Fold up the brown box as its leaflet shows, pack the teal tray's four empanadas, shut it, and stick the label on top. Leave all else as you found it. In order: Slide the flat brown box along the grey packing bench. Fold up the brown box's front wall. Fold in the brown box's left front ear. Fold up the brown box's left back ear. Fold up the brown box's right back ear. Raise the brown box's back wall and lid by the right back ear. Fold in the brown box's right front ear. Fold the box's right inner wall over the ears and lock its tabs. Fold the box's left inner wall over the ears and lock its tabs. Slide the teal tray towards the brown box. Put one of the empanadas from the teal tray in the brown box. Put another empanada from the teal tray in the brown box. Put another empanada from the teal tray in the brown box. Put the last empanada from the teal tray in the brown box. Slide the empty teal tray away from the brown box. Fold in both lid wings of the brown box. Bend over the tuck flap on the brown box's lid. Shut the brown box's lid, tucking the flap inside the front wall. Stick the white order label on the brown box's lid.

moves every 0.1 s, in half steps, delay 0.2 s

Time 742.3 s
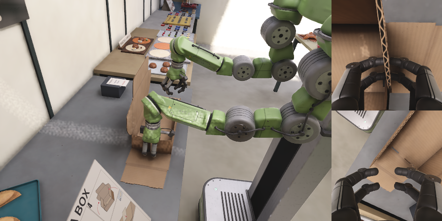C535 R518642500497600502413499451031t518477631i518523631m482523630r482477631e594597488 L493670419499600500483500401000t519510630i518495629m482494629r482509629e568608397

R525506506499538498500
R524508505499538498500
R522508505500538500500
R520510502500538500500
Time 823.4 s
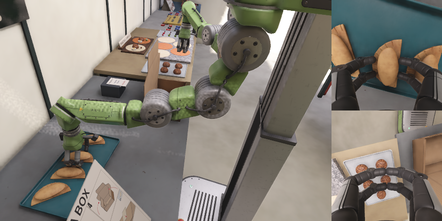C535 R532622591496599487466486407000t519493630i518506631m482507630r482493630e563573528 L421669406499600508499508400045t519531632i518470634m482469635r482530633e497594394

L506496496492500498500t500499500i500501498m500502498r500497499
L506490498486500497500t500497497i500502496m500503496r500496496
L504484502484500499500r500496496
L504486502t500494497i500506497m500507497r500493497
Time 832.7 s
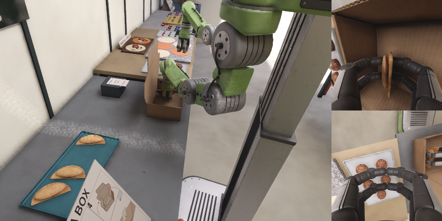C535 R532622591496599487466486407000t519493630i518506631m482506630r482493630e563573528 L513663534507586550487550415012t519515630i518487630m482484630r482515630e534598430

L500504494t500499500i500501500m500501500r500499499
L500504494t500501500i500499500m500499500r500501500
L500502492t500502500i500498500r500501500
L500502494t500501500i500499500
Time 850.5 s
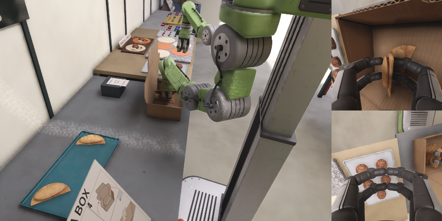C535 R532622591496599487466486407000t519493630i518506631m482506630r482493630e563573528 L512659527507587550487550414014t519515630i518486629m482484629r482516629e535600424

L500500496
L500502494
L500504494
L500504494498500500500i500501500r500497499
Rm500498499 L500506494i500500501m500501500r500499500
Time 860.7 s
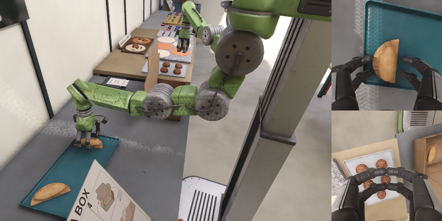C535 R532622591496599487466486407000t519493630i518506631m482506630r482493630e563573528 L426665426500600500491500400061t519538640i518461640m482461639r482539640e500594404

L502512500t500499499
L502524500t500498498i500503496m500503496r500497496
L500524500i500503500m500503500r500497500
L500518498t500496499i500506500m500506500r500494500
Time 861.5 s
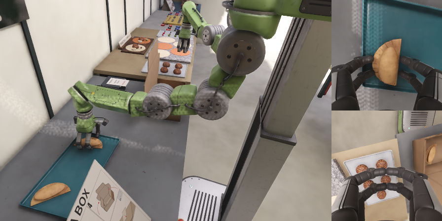C535 R533622591495599487466486407000t519493630i518506631m482506630r482493630e563573528 L426668427499600500491500400055t519535638i518465638m482465639r482536638e499595404

Lt500499499
hold
Lt500498499i500503499m500503499r500497499
hold
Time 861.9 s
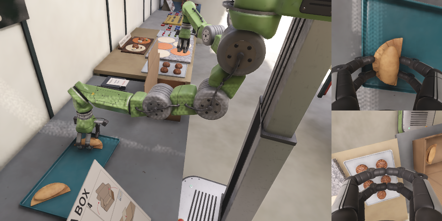C535 R533622591496599487466486407000t519493630i518506631m482506630r482493630e563573528 L426668427499600500491500400049t519532636i518468636m482468637r482532636e499595404

hold
hold
hold
Lt500498499i500504499m500503499r500497499
hold
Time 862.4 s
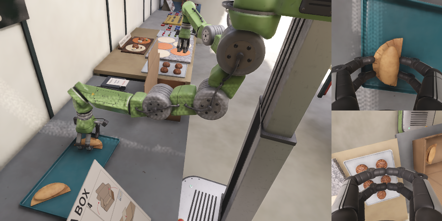C535 R533622591496599487466486407000t519493630i518506631m482506630r482493630e563573528 L426669427499600501491501400048t519532634i518468635m482468635r482531635e499595404

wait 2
L506518494502500498500
L506520494506500498500
L506518494510500497500
L506518496512500497500
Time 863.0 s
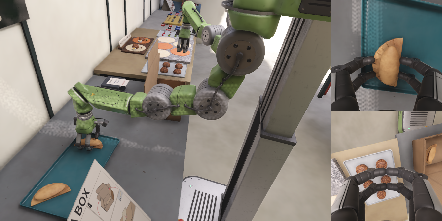C535 R533622591496599487466486407000t519493630i518506631m482506630r482493630e563573528 L426669427499600501491501400048t519532633i518468634m482468634r482531633e499595404

L506516498512500497500
L508516500510500497500
L508516500508500496500
L508514500t500498500i500503498m500502498r500498500
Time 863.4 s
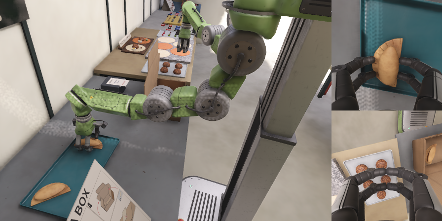C535 R533622591496599487466486407000t519493630i518506631m482506630r482493630e563573528 L426669427500600507491507401046t519531632i518469634m482469634r482530632e499596402

L506506498500500498500
Rm500499499 L506496496492500500500t500498498i500503497m500502497r500497499
L506488498486500501500
L504484500484500501500
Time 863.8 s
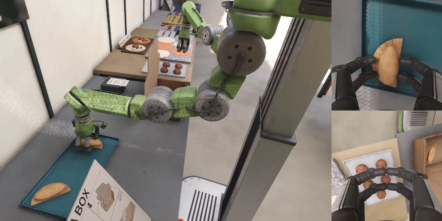C535 R532622591496599487466486407000t519493630i518506631m482506630r482493630e563573528 L426669427501600510491510401044t519530632i518470633m482471633r482529632e499596402

Rm500498499 L504486500490500501500t500494498i500506498m500506497r500493497
L502492498i500506497
Li500505498
hold
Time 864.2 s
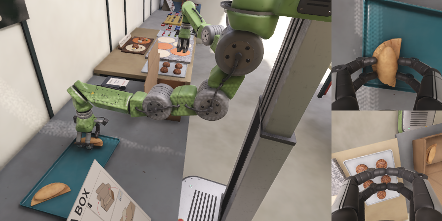C535 R532622591496599487465486407000t519493630i518506631m482506630r482493630e563573528 L426667427500600500491500400039t519528630i518473631m482473631r482527631e500595404

hold
hold
L502492504488500501500
L502484508476500503500
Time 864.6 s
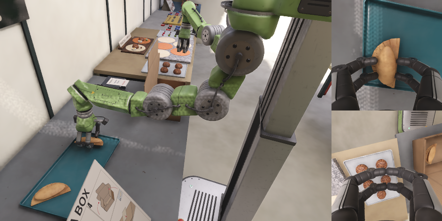C535 R532622591496599487466486407000t519493630i518506631m482506630r482493630e563573528 L426666427500600501491500400036t519526630i518474630m482475629r482525630e500594404

L503480514466500502500
L503478516462500502500
L503476518462500504500
L503476520462500504500t500497499i500503499m500503500r500496499
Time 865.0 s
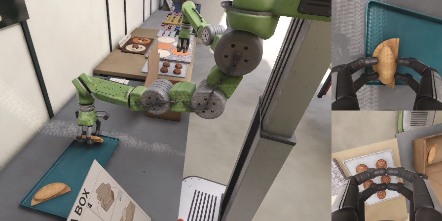C535 R532622591496599487466486407000t519493630i518506631m482506630r482493630e563573528 L427663428499599483491483402034t519525630i518475630m482476629r482524630e499592408

L503480520464500504500
Rm500497499 L503484520466500504500
L505490518470500502500t500497500i500503500m500504499
L505492518474500502500i500503500r500497500
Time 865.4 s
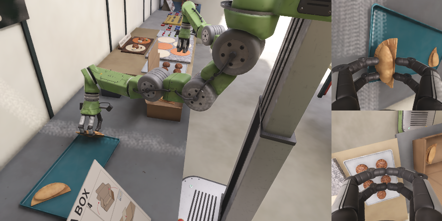C535 R532622591496599487466486407000t519493630i518506631m482506630r482493630e563573528 L427659432497592460491460409030t519523629i518477629m482477629r482522629e495587419

L503498518478500503500t500497500
L503498518482500503500i500503500m500502500r500497500
Rm500498499 L504496506490500501500t500500501i500500501m500500501r500499500e491498521
L504494496498500500500t500503501i500496501m500496501r500503501e506520496
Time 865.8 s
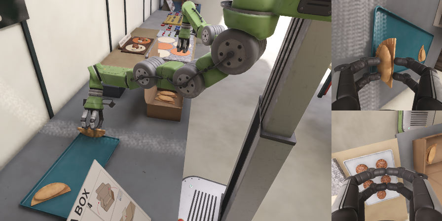C535 R532622591496599487466486407000t519493630i518506631m482506630r482493630e563573528 L427657436495581441493441420024t519521629i518480629m482481629r482520629e490581429

L503498488512500499500t500505501i500494501m500494501r500506501e516534473
L501498490526500498500t500505501i500494501m500494501r500506501
L503504488536500496500
L503506490540500496500m500498501
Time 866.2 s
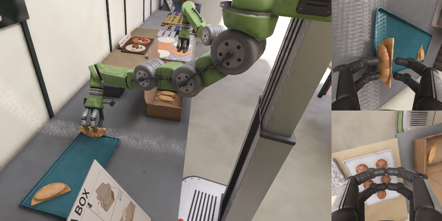C535 R532622591496599487466486407000t519493630i518506631m482506630r482493630e563573528 L427657436495581441493441420029t519523630i518478630m482478630r482522630e491583430

L501508490540500496500
L500508492538500496500t500499500i500501500m500501500r500499500
L500510492538500496500m500501500
L500510494538500498500t500497500i500503500m500503500r500498500
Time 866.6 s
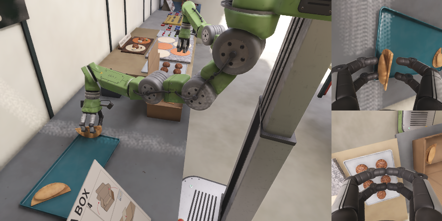C535 R532622591496599487466486407000t519493630i518506631m482506630r482493630e563573528 L427659435497594465491465407035t519526631i518475630m482474631r482525630e496590419

L502514496538500498500t500498499i500502499m500502499
L502514500534500498500t500497499i500504499m500504499r500496499
L502510502520500497500t500497498i500504498m500504498r500496498
L502504506508500498500t500497499i500504499m500504499r500496499
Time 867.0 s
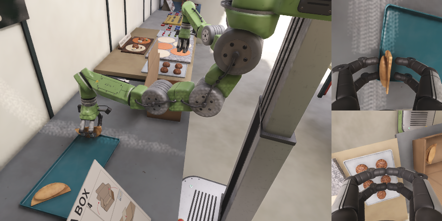C535 R532622591496599487466486407000t519493630i518506631m482506630r482493630e563573528 L427662436499600494491494401030t519523630i518477630m482476630r482524630e499594410

L502502506t500497499i500503499m500504499r500497499
L502500504t500498500i500502500r500497500
L502498502t500498500i500502500m500503500
Lt500498500i500503500m500503500r500497500
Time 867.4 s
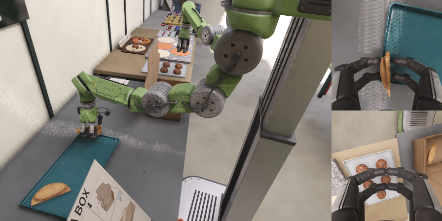C535 R532622591496599487466486407000t519493630i518506631m482506630r482493630e563573528 L427663437500600500491500400023t519520629i518481629m482481629r482519629e499595409

Lt500497500
Li500503500m500503500r500497500
Lt500497500m500503499
Li500503500m500504499r500497499
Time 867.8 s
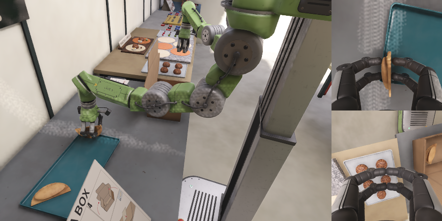C535 R532622591496599487466486407000t519493630i518506631m482506630r482493630e563573528 L428663438500600500491500400018t519518629i518483629m482483629r482517629e499595409

Lt500498500r500496499
hold
L502494498i500502499
L506466496
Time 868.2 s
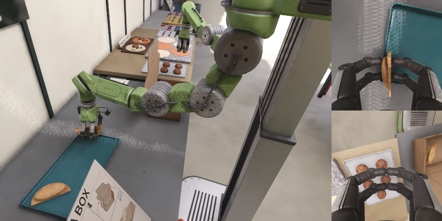C535 R532622591496599487466486407000t519493630i518506631m482506630r482493630e563573528 L427663438500600500491500400015t519515629i518485629m482484629r482516629e499595409

L518436497
L552428495
L593440493500502500500
L617454491
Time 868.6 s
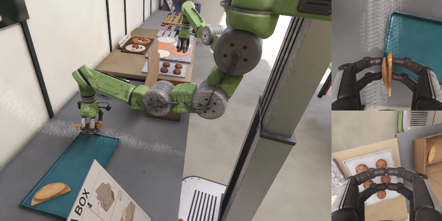C535 R532622591496599487466486407000t519493630i518506631m482506630r482493630e563573528 L430655438500600500491500400014t519515630i518485629m482484629r482516630e501594408

L623464491500504498500
L624472497
L624476501500504496500
L624480507
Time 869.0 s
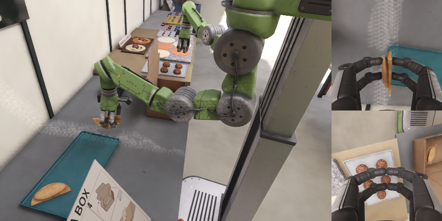C535 R533622591496599487466486407000t519493630i518506631m482506630r482493630e563573528 L453646436499600500489500401014t519515630i518485629m482484629r482516630e519596403

L623484513500504498500e580500467
L621484525e566504470
L616484541e547502477
L605484562498502496500e525498491
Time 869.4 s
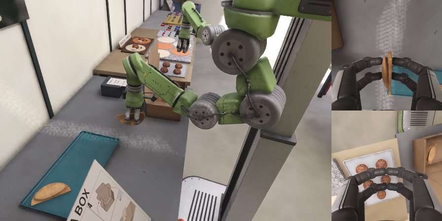C535 R532622591496599487466486407000t519493630i518506631m482506630r482493630e563573528 L477642439499600501487500401014t519515630i518485629m482484629r482516630e538596396

L591488580500502496500e504496508
L572490596506502496500
L558492608514500495500
L539492615520500495500
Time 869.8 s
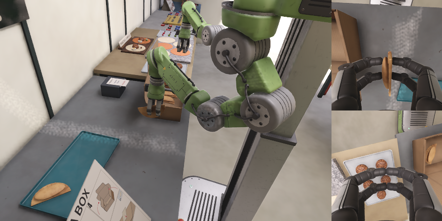C535 R532622591496599487466486407000t519493630i518506631m482506630r482493630e563573528 L497639452499600500486500401014t519515630i518485629m482484629r482516630e545596394

L529494618524500495500
L521496619526500496500
L519496621528500496500
L519496621528500496500
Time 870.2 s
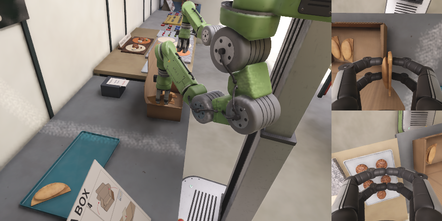C535 R532622591496599487466486407000t519493630i518506631m482506630r482493630e563573528 L505638476502599513486513402014t519515630i518485629m482484629r482516630e541596402

L519496617526500498500i500501500
L518496607524500497500r500496498
Rm500499499 L515500589522500497500
L509528555520500497500
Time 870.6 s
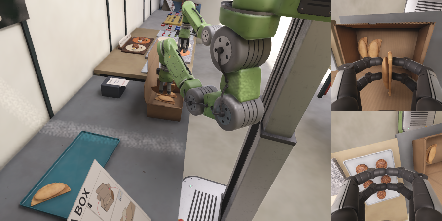C535 R532622591496599487466486407000t519493630i518506631m482506630r482493630e563573528 L508638501504595529486530406014t519515630i518485629m482484629r482516630e537597413

L505558522518500499500t500498499
Rm500498499 L502580504516500499500
L502582500514500499500i500502499
L502574500512500499500t500499499
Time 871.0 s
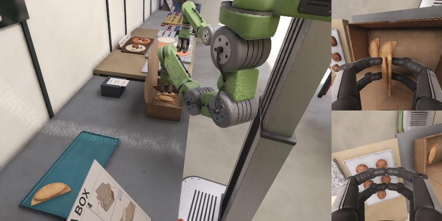C535 R532622591496599487466486407000t519493630i518506631m482506630r482493630e563573528 L510645512506591541487541410014t519515630i518485629m482484629r482516630e536600417

L500562502512500501500
L500546502510498501500
L502532498506498500500
L502514498504500500500
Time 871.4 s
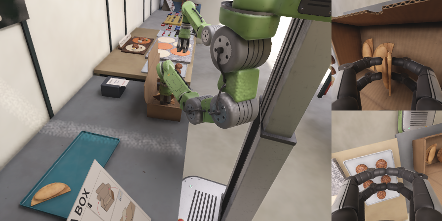C535 R532622591496599487466486407000t519493630i518506631m482506630r482493630e563573528 L510660513507588548487548413014t519515629i518485629m482484629r482516630e537607413

hold
hold
hold
L500502496
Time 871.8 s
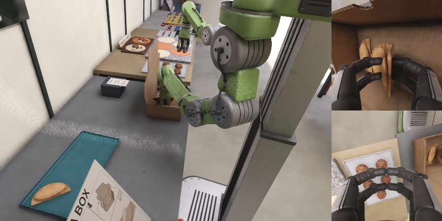C535 R532622591496599487466486407000t519493630i518506631m482506630r482493630e563573528 L510663513507586550487550414014t519515629i518485629m482484629r482516629e538608411

hold
L500502494m500502500
Rm500497499 L500502494498500500500i500501500r500497499
L500504494t500499500m500501500r500499500
L500504494t500501500i500499500m500500499r500501500
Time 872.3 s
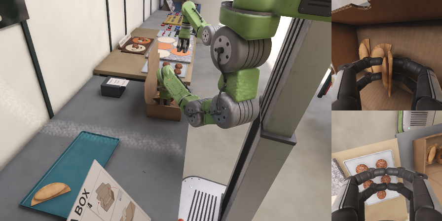C535 R532622591496599487466486407000t519493630i518506631m482506630r482493630e563573528 L510663512507586550487550414014t519515629i518485629m482484629r482516629e538608411

L500504494t500502500i500498500m500499500r500502500
L500502494t500501500i500499500m500501500r500500499
Rm500498499 L500502492i500499500m500499500r500501500
L500502492498500500500t500502500i500498500m500497500r500502500
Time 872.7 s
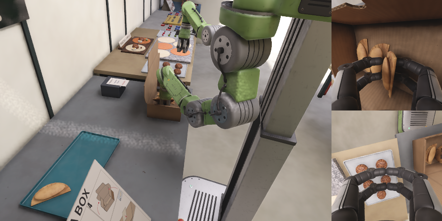C535 R532622591496599487466486407000t519493630i518506631m482506630r482493630e563573528 L510664512507587549487549414014t519515630i518485629m482483629r482516630e538609411

L500502492t500507500i500493500m500492500r500507500
L500500492498500500500t500504500i500497500m500495501r500504500
L499502488496500500500t500507501i500492501m500493501r500509500e500506500
L499502488494500502500t500502500i500497501m500499501r500504500
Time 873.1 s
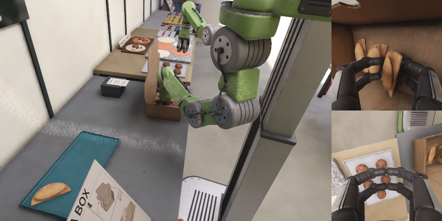C535 R532622591496599487466486407000t519493630i518506631m482506630r482493630e563573528 L510664510507587548487549413021t519519630i518482629m482480629r482520630e538609410

L499502488494500502500t500507501i500492501m500494501r500507501
L501500488494500502500t500501500i500498501m500499501r500500501
L499502482492500502500t500507501i500493500m500494500r500505500
L499498478488500501500t500501500i500498500m500499500r500500499
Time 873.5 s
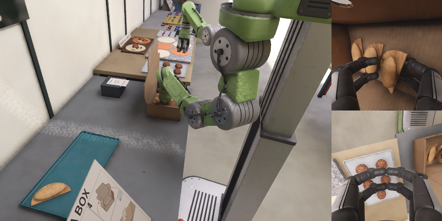C535 R532622591496599487466486407000t519493630i518506631m482506630r482493630e563574528 L509665509507589545487546412032t519524630i518477630m482476630r482527630e538609410

L497496478486500501500t500506501i500493502m500493502r500506502
L499494482486500503500t500506503i500493504m500494504r500505504
L499496488490500501500t500507503i500494504m500494504
L500496494t499505502
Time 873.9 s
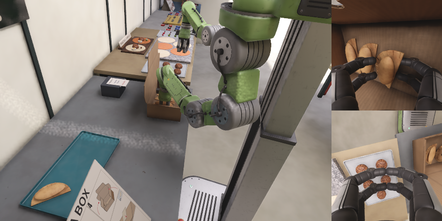C535 R532622591496599487466486407000t519493630i518506631m482506630r482493630e563573528 L509665505506592539487540409042t519529631i518471630m482471630r482530630e538608411

Lt499501501
Lt500499500
L502494498t500500502i500498503m500498503r500502503
L502466496t500503506i500496506m500496506r500504506
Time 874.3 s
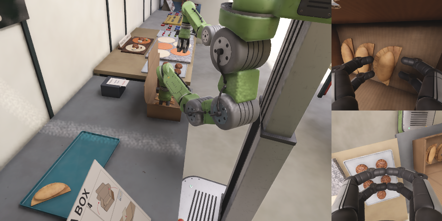C535 R532622591496599487466486407000t519493630i518506631m482506630r482493630e563574528 L509665503505594534487534407056t518537634i518465634m482465635r482535634e538608412

L502432494m500496505
L503400486i500498503r500502503
L502390472498500500500
L494412436488500501500
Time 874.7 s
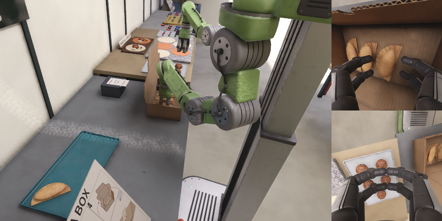C535 R532622591496599487466486407000t519493630i518506631m482506630r482493630e563573528 L509659503505594534487535407061t518538639i518461639m482461640r482539639e538606411

L488448401476500503500
L485480379470500504500
L483498373470500504500
L480504369470500504500e519492455
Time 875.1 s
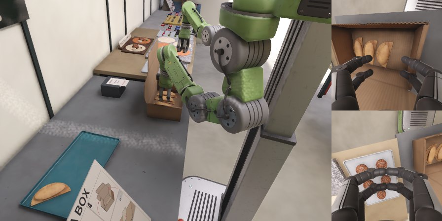C535 R532622591496599487466486407000t519493630i518506631m482506630r482493630e563573528 L508642494504595530487530406062t518539641i518461640m482461640r482539640e539600407

L476506370470500502500e519494457
L463510376476500503500
L447512383484500503500
L426516391490500501500
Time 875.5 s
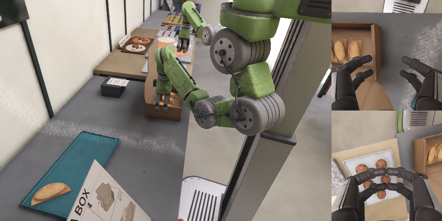C535 R532622591496599487466486407000t519493630i518506631m482506630r482493630e563573528 L503641465501600508486508401062t518539641i518461640m482461640r482539640e543598397

L409516406
L392514430498488500500
L379512451498476500500
L372510464498470502500
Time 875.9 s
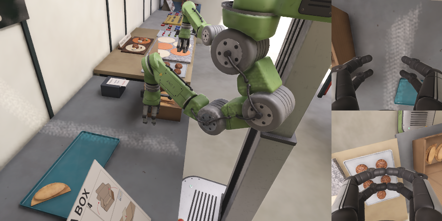C535 R533622591496599487466486407000t519493630i518506631m482506630r482493630e563573528 L489644444500600501486501401062t518539641i518461640m482461640r482539640e545599393

L374508466498468502500
L383508449500470502500
L396508424500474504500
L412508403500478504500
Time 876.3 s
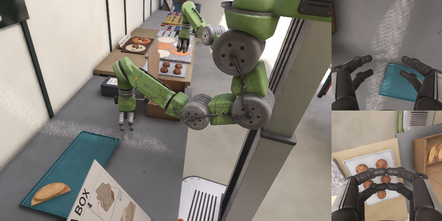C535 R532622591496599487466486407000t519493630i518506631m482506630r482493630e563573528 L464646436501600500505500400062t518539641i518461640m482461640r482539640e530598399

L422508391500482502500
L427508387500482502500
L427510387498482502500
L427510387498482502500
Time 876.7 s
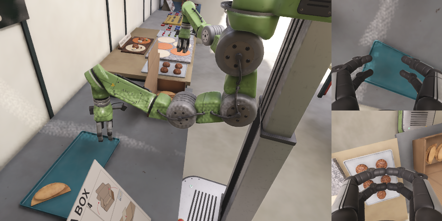C535 R532622591496599487466486407000t519493630i518506631m482506630r482493630e563573528 L445648418501600501521500402062t518539641i518461640m482461640r482539640e518597398

L427510385500484502500
L427508385500482502500
L427508385498482502500
L430506392498484504500
